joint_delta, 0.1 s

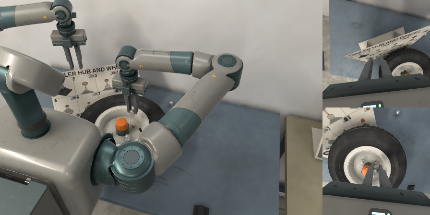R joints 97 28 -93 124 -84 87 -83, 463 -72 235, 0 -1 -100, 0 -100 1, 18. L joints 105 44 -92 110 -77 95 -94, 561 221 322, 0 0 -100, 34 -94 0, 27. Torso joints 746. Base. Camera -279 -412 1086, 67 20 -72, 29 -96 1

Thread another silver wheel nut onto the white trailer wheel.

R497499499501496497500482 B500500500
